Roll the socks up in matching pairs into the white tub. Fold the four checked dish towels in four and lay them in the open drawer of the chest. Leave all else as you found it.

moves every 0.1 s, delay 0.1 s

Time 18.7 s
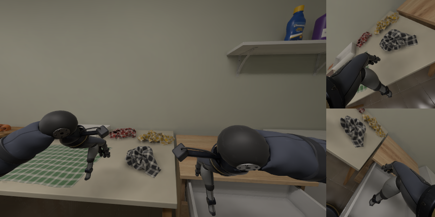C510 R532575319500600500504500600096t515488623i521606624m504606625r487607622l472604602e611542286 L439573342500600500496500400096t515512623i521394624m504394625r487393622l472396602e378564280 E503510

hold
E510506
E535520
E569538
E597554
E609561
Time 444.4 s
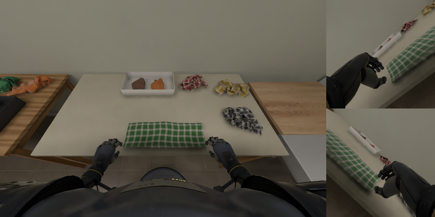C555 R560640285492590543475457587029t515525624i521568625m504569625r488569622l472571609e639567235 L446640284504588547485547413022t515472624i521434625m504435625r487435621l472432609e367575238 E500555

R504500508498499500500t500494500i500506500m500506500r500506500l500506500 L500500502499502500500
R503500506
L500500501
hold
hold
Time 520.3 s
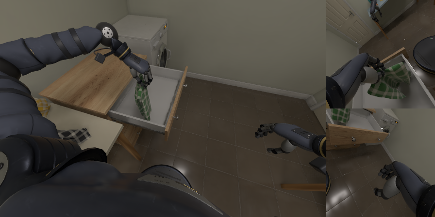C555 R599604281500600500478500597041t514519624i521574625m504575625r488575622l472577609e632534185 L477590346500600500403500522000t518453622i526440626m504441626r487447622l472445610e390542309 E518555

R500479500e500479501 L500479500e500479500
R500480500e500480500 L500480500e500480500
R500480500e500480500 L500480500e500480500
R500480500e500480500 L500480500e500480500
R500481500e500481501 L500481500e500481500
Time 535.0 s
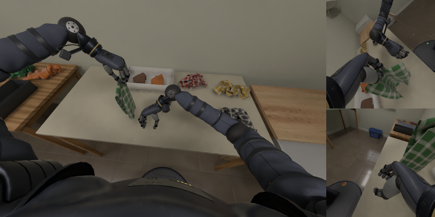C555 R483631311494591458401500514041t514519624i521574625m504575625r488575622l472577609e576602289 L452586346500600500401500510000t516453622i523440626m505441626r487447622l472445610e380543290 E508555

hold
hold
hold
hold
hold
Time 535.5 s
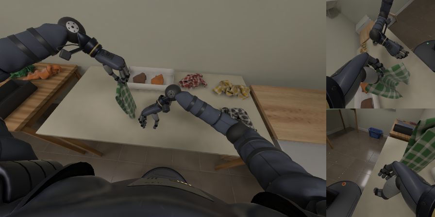C555 R483631311494591458401500514041t514519624i521574625m504575625r488575622l472577609e577602289 L452586346500600500401500510000t516453622i523440626m505441626r487447622l472445610e380543290 E508555

hold
hold
hold
hold
hold
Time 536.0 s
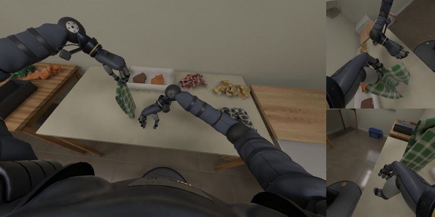C555 R483631311494591458401500514041t514519624i521574625m504575625r488575622l472577609e577602289 L452586346500600500401500510000t516453622i523440626m505441626r487447622l472445610e380543290 E508555

hold
hold
R495499500504500500500
R489498501508500499500e497495505
R487497501509500499500
R487497501510500499500
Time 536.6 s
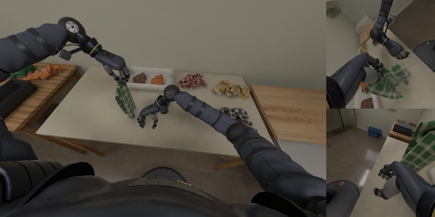C555 R480631311495594465401500514041t514519624i521574625m504575625r488575622l472577609e575601291 L452586346500600500401500510000t516453622i523440626m505441626r487447622l472445610e380543290 E508555

R486498501511500499500
R486498501511500498500
R486498502512500498500
R485498502513500498500
R484499502514500498500
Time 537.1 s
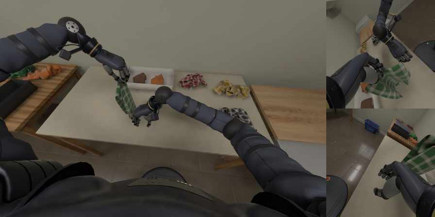C555 R474630313498598483401500514041t514519624i521574625m504575625r488575622l472577609e572599293 L452586346500600500401500510000t516453622i523440626m505441626r487447622l472445610e380543290 E508555

R484499502515500498500
R484499503516500498500
R484500503517500498500
R484501503517500498500
R484501503518500498500
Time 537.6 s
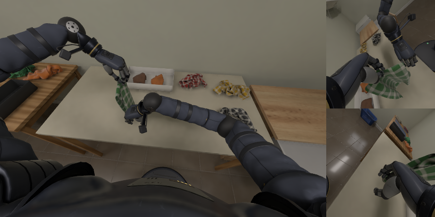C555 R465630316502599511401500514041t514519624i521574625m504575625r488575622l472577609e565598295 L452586346500600500401500510000t516453622i523440626m505441626r487447622l472445610e380543290 E508555

R484501503518500497500e486495504
R484502503518500497500e485493505
R485504504518500497500e486497502
R487505504518500498500
R491505505518500498500
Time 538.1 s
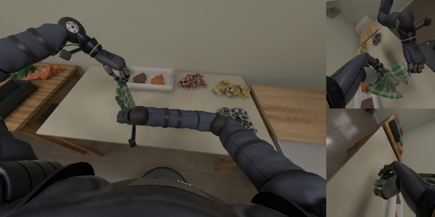C555 R456631319507588546401500514041t515519624i521574625m504575625r488575622l472577609e555596296 L452586346500600500401500510000t516453622i523440626m505441626r487447622l472445610e380543290 E508555

R494506506516500498500
R497506507511499498500
R500506508506499499500
R501507511502500500500
R502509512
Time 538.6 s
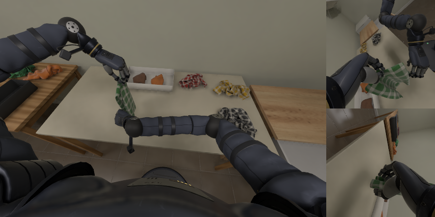C555 R454633323509577564401500514041t515519624i521574625m504575625r488575622l472577609e553598295 L452586346500600500401500510000t516453622i523440626m505441626r487447622l472445610e380543290 E508555

R502509512
R502509512
R501509513
R501509513
R501509512
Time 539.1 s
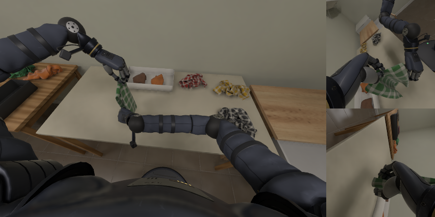C555 R454638330509577564401500514041t515519624i521574625m504575625r488575622l472577609e554598295 L452586346500600500401500510000t516453622i523440626m505441626r487447622l472445610e380543290 E508555

R502509511
R501505506
hold
R500500500
hold
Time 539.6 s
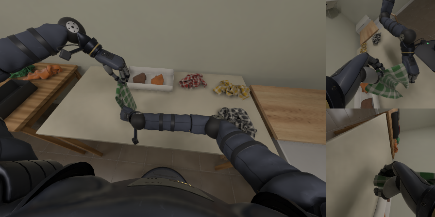C555 R455642334509577564401500514041t515519624i521574625m504575625r488575622l472577609e554598294 L452586346500600500401500510000t516453622i523440626m505441626r487447622l472445610e380543290 E508555

hold
hold
Rt501502500i500499500r500495500l500495500
Rt501508499i500496500m500498500l500494500
Rt500505500i500495500m500495500l500496500
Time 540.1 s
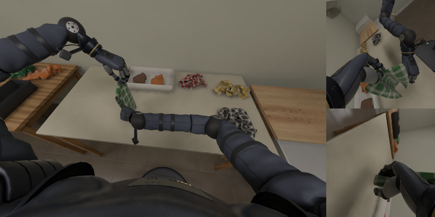C555 R455642335509577564401500514039t515520624i521574625m504575625r488572622l472574609e554598295 L452586346500600500401500510000t516453622i523440626m505441626r487447622l472445610e380543290 E508555

Rt500500501i500499500m500498500l500498500
Rt501509498i500495499m500497499r500497500l500497500
Rt502521494i499489497m500495498r500496500l500496500
Rt503532488i499483495m500491497
Rt503530487i499483495m500490498r500497500l500497500
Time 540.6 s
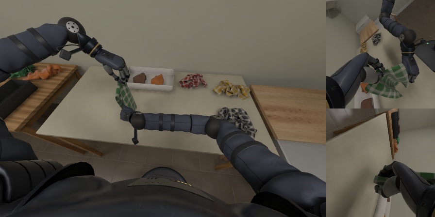C555 R455642335509577564401500514021t516532622i521566624m504570624r488568622l472569609e554598295 L452586346500600500401500510000t516453622i523440626m505441626r487447622l472445610e380543290 E508555

Rt502520490i500487496m500491498r500497500l500497500
Rt502515493i500487496r500496500l500496500
Rt502516492i500485495m501493499r500495500l500495500
Rt502517491i499484494m501493498r500495500l501495500
Rt502518491i499482494m500492498r500496500
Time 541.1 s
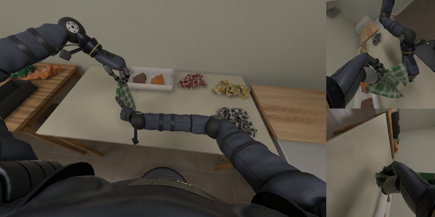C555 R455642335509577564401500514000t517549617i521560624m504561623r488562622l472564609e554598295 L452586346500600500401500510000t516453622i523440626m505441626r487447622l472445610e380543290 E508555

Rt502519490i499481493m500492497r500497500l500497500
Rm500492497r500498500
Rt503520489i499479492m501491497r500497500l500497500
hold
Rt502521488l500498500
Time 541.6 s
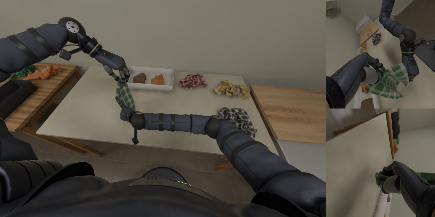C555 R455642335509577564401500514000t517549618i521560625m504559624r488557622l472559609e554598295 L452586346500600500401500510000t516453622i523440626m505441626r487447622l472445610e380543290 E508555

Ri499478491m500491497r500498500l500498500
Rt502522487m500491496
Rm500491496
Ri495478491r500499500l500499500
Rt501522487m501494497r500499500l500499500
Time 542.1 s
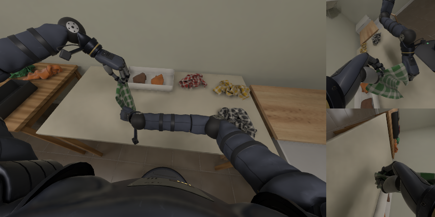C555 R455642335509577564401500514000t520550619i525559625m504554623r488554622l472556609e554598295 L452586346500600500401500510000t516453622i523440626m505441626r487447622l472445610e380543290 E508555

Rl500498500
Rt501523487m500494498r500498500
hold
Rm500493497
Rt500523486l500499500
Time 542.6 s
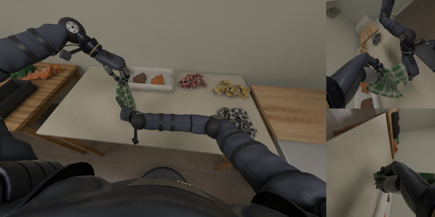C555 R455642335509577564401500514000t520551619i529557625m504553623r488552622l472554609e554598295 L452586346500600500401500510000t516453622i523440626m505441626r487447622l472445610e380543290 E508555

Rt500524486i490479491r500499500
hold
hold
Ri491478490m501493496r500499500l500499500
Rt500524485
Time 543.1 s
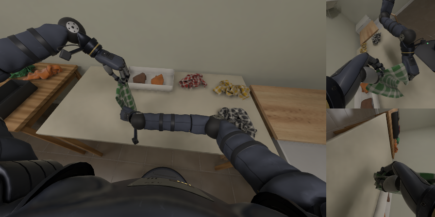C555 R455642335509577564401500514000t520551620i529557626m504553623r488551622l472553610e554598295 L452586346500600500401500510000t516453622i523440626m505441626r487447622l472445610e380543290 E508555

Ri493476489
Ri498474488
hold
hold
hold
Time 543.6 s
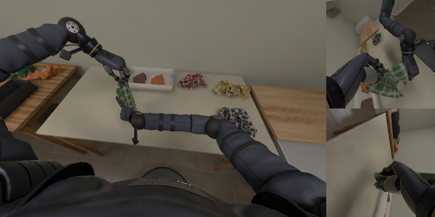C555 R455642335509577564401500514000t517552619i521560626m504553623r488550622l472552610e554598295 L452586346500600500401500510000t516453622i523440626m505441626r487447622l472445610e380543290 E508555

hold
hold
hold
hold
hold
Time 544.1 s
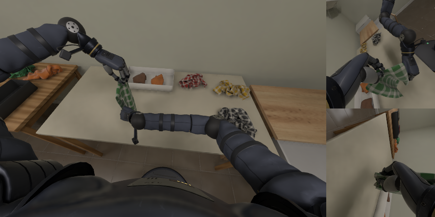C555 R455642335509577564401500514000t517552619i521560626m504553623r488550622l472552610e554598295 L452586346500600500401500510000t516453622i523440626m505441626r487447622l472445610e380543290 E508555

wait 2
R501500499
R506499498500500498500 L499501500
R512499497500500496500e507501500 L499502500
R515498497499500495500e508505497 L499504500
R516498496499500494500 L499505500500500501500
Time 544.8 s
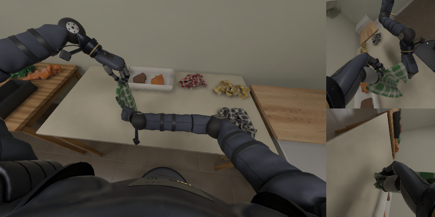C555 R457642334511576564401503514000t517552619i521560626m504553623r488550622l472552610e556598295 L452587346501600500401500510000t516453622i523440626m505441626r487447622l472445610e380543290 E508555

R518498495499500494500 L498506500
R520498496500500493500 L499507500
R523499495499500492500 L499509500
R524498495499500491500 L500510500500501500500
R526497495499500490500 L501511500
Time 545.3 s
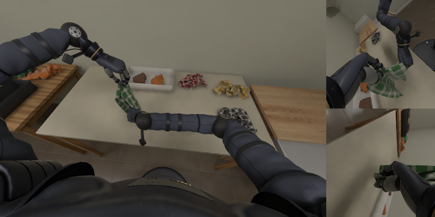C555 R468641331520575563402515514000t517552619i521560626m504553623r488550622l472552610e561598295 L451590347500600500401500510000t516453622i523440626m505441626r487447622l472445610e380544290 E508555

R526497495499500489500 L501512500
R526498495498500489500 L502513499
R525497495498501489500 L503514499
R523497495499501490500 L504515499
R521498496499500491500 L504514500e501500501
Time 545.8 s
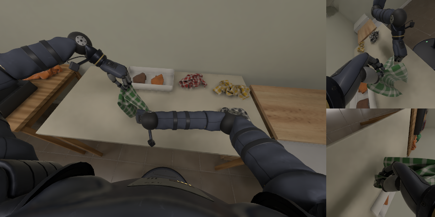C555 R482639329534571561407534513000t517552619i521560627m504553623r488550622l472552610e567594297 L452597346500600500401500511000t516453622i523440626m505441626r487446622l472445610e380547291 E508555

R519499497499500492500e506491504 L505513500
R517499497499500492500 L505511499
R516498498499500493500 L504511499
R513499497499500494500 L503510500
R508499498
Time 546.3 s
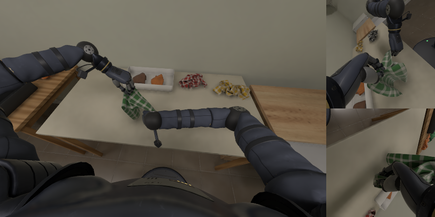C555 R494638327545566560413548512000t517552619i521560627m504553623r488550622l472552610e571589299 L454605346500600500401500511000t516453622i523439626m505441626r487446622l472445610e381548292 E508555

L500501500
hold
hold
hold
hold
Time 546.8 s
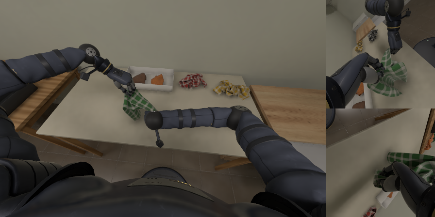C555 R495638327547565560414550512000t517552619i521560627m504553623r488550622l472553610e571589299 L454606346500600500401500511000t516453622i523439626m505441626r487446622l472445610e381548292 E508555

hold
hold
hold
hold
hold
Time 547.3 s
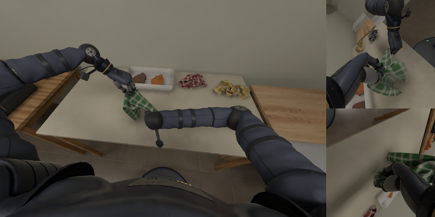C555 R495638327547565560414550512000t517552619i521560627m504553623r488550622l472553610e571589299 L454606346500600500401500511000t516453622i523439626m505441626r487446622l472445610e381548292 E508555

hold
hold
hold
hold
hold
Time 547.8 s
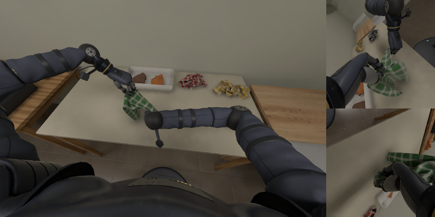C555 R495638327547565560414550512000t517552619i521560627m504553623r488550622l472553610e571589299 L454606346500600500401500511000t516453622i523439626m505441626r487446622l472445610e381548292 E508555

hold
R504501500500500499500 L504503499
R507503499500500497500 L509507499
R509504499500500497500 L511509499
R510503499500500497500 L511509498
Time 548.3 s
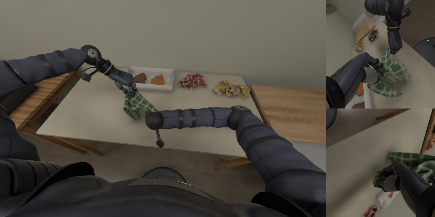C555 R496638327548564559415552512000t517552619i521560627m504553623r488550622l472553610e572589299 L456608346500600500401500511000t516453622i523439626m505441626r487446622l472445610e382548293 E508555

R510503498500500496500i498473488 L511509498
R510504498500500496500 L512509498
R510504498499500496500 L513509498
R512504498499500496500 L514510498500499500500
R514504498500500496500m500492497 L514511498
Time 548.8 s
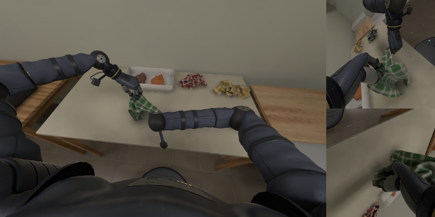C555 R502640326552561559419558512000t518552619i523560627m504553623r488550622l472552610e574589299 L463613345500600500401500511000t516453622i523440626m505441626r487446622l472445610e385550297 E508555

R515505498500500496500 L516512498
R516505498499500496500 L517512498
R518505498499501497500l500499500 L517513497
R521505497500501497500 L518513497
R522506496500500497500 L519514497e512502511
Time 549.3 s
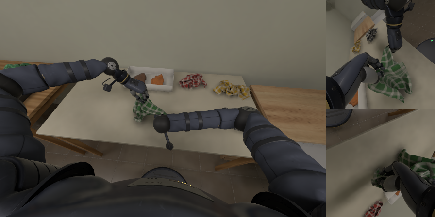C555 R511643325557558558423563512000t518552619i523561627m503552624r488550622l472552610e579589298 L471619344500600500401500510000t516453622i523440626m505441626r487446622l472445610e389553301 E508555

R524507496500500497500 L520514497
R526507497500500496500 L521514497
R526507497499500496500 L521516497
R526506497499500497500 L521516497
R526506496500500497500 L521516497
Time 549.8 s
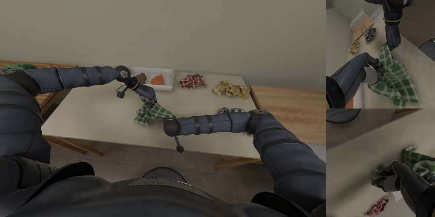C555 R524647323560555558428568511000t518552619i523561627m503552624r488550622l472552610e589588294 L482628343499600500401500510000t516453622i523440626m505441626r487446622l472445610e396556307 E508555

R526506496500500496500 L521516497e516505511
R525506496499500496500e516495495 L520516497
R524506497 L520516497
R522506498500500498500 L519518497
R520506497500500498500 L517518497
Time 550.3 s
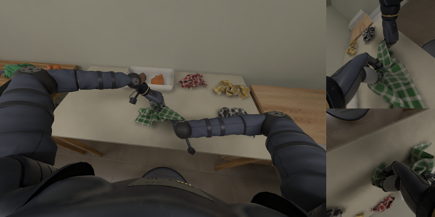C555 R538649321563552558431572511000t518552619i523561627m503552624r488550622l472552610e599586290 L493636341500600500401500510000t516453622i523439626m505441626r487446622l472445610e405559313 E508555

R519505497500500498500 L516518497
R519505497500500498500 L516517498
R518505497 L516517498
R517505497500500499500 L515516498
R517504497500500499500 L513516498e515507505
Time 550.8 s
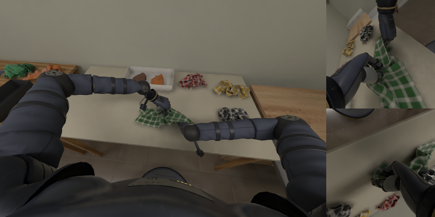C555 R548652320565549558434574511000t518552619i523561627m503552624r488550622l472552610e606585285 L503646340500600500401500510000t516453622i523439626m505441626r487446622l472445610e413565316 E508555

R516504497500500499500l501499499 L512515498501500500500
R515504498500501499500 L512513498
R514503498500501499500l501498499 L510512499
R513503498 L510512499
R513503498500500500500 L510511499
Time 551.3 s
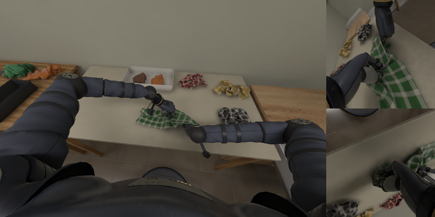C555 R557655319567548557436576511000t518552619i523561627m503552624r488550622l473552609e612583281 L511654339500600500401500510000t516453622i523439626m505441626r487446622l472445610e422570319 E508555

R513503498 L509510499
R513502498e508494494 L509510499
R513502498 L508509499
R511502499 L507508499
R507501499 L503506500
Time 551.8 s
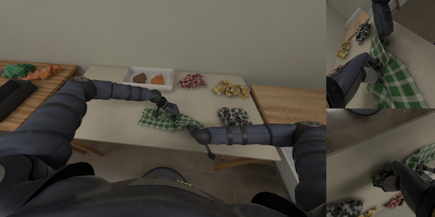C555 R562656318567547557437577510000t518552619i523561627m503552624r488550622l473552609e615582278 L517658338500600500401500510000t516453622i523439626m505441626r487447622l472445610e427573319 E508555

hold
L497502501
hold
hold
R502499500
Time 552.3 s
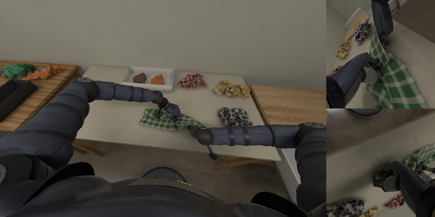C555 R564657317567547557437577510000t518552619i523561627m503552624r488550622l473552609e616581278 L518659338500600500400500510000t516453622i523439626m505441626r487447622l472445610e429574319 E508555

L500500500500500500500
hold
hold
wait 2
L497501501t504474485i496523491m500511495
L495502501t501487494i497516494m500508497r500499500l500498500
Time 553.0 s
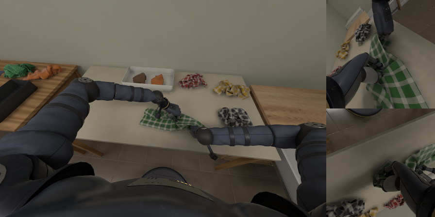C555 R564657317567547557437577510000t518552619i523561627m503552624r488550622l473552609e617581277 L519659337501600500400501510000t516453622i523439626m505441626r487447622l472445610e429574319 E508555

L494503501t500507501i499505498m500501499r500494500l500494500
L495503501t500514503i502502499m500498500r500493500
Lt499515503m500498499r501493500l500494500
L499500501500500501500t499510502m500498500r500497500
Lt500507500i500495500m500495500r500495500l500494500
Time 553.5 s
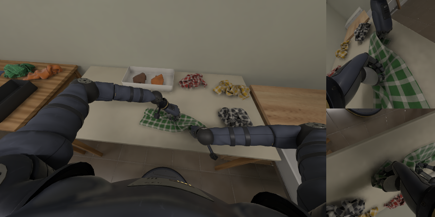C555 R564657317567548557437577510000t518552619i523561627m503552624r488550622l473551609e617581277 L517660338501600500400501510009t515464624i521441625m504440625r487440622l472439610e428574319 E508555

L500500500t500504500
hold
Lm500499500
Lt500505500i500495500m500495500r500495500l500495500
hold
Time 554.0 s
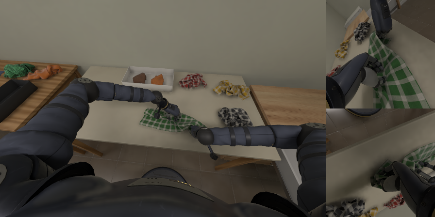C555 R564656317567548557436576511000t518552619i523561627m503552624r488550622l473551609e617581277 L517660338500600500400500510021t515471625i521436625m504435625r487435622l472433610e428574319 E508555

hold
L500500500
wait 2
Lt500505500i500495500m500495500r500495500l500495500
L500501500
Lt500505500
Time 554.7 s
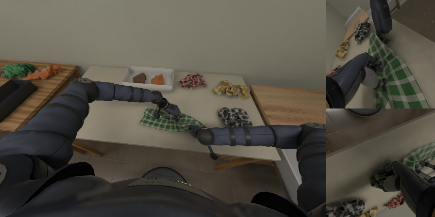C555 R564656317567548557436576511000t518552619i523561627m503552624r488550622l473551609e617581277 L517661338500600500400500510036t515478624i521428625m504427625r487427622l472425610e428574319 E508555

hold
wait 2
Lt500504500i500495500m500496500r500495500l500495500
hold
Lt500504500
Li500499500
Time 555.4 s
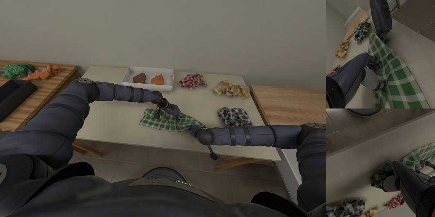C555 R564656317567548557436576511000t518552619i523561627m503552624r488550622l473551609e617581277 L517661338500600500400500510046t515483624i521423625m504423625r487422622l472420610e428574319 E508555

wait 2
Lt500503500i500497500m500496500r500497500l500497500
L500501500
Lm500497500
hold
Lt500503500i500497500m500497500r500497500l500497500
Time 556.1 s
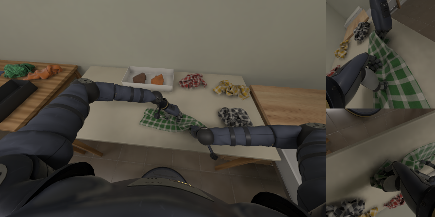C555 R564656317567548557436576511000t518552619i523561627m503552624r488550622l473551609e617581277 L517661338500600500400500510054t515487624i521419625m504418625r487418622l472416610e429575319 E508555

hold
Lm500498500
hold
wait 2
R501500500 L501490499
R502500500500500499500 L502480499
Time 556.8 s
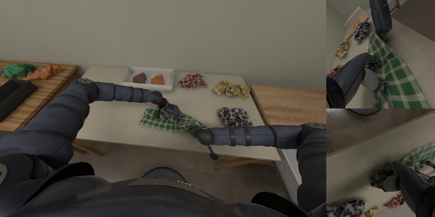C555 R564656317567548557436576511000t518552619i523561627m503552624r488550622l473551609e617581277 L517661338500600500400500510059t514490624i521416625m504416625r487416622l472413610e429575319 E508555

R503500499 L502475499
R503500499 L502476499
R504501499 L501479499e497484503
R504501499499499499500 L500482499500500499500e496485502
R504500499 L497485499500497500500e494486501
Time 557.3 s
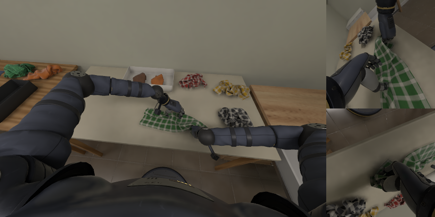C555 R566657317567547557437577511000t518552619i523561627m503552624r488550622l473551609e618581276 L518649337500600500400500510059t514490624i521416625m504416625r487415622l472413610e427567321 E508555

R504499500500500500500 L493487499500494500500e491485500
R504499500 L487489499500492500500
R505499500 L481489499500491500500
R505500499 L473490498500490500500
R505500499 L467491498500490500500
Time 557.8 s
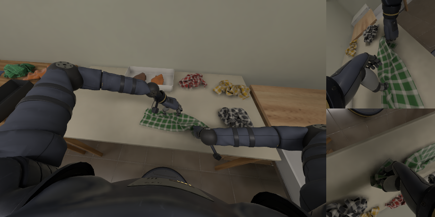C555 R568657317567547557437577510000t518552619i523561627m503552624r488550622l473551609e619580275 L513642337500600501400500499059t514490624i521416625m504416625r487415622l472413610e420558320 E508555

R505500499 L460492499500490500500e465487485
R506499499 L454492500499489500500e462487481
R506500499 L451492500499489500500e459490476
R506500499 L449493500500489500500e457493471
R505500499 L448493501500489501500e461493468
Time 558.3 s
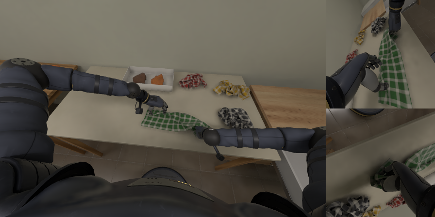C555 R571657317567547557437577510000t518552619i523561627m503552624r488550622l473551609e622578273 L491638337501600500402501479059t514490624i521416625m504416625r487415622l472413610e401551311 E508555

R505500499 L450492502500489501500e464494467
R505500500 L454492502500489500500e467496466
R504499500 L459491503499489500500
R503500500 L463491504499488501500
R503500499 L465491505500488501500e479504470
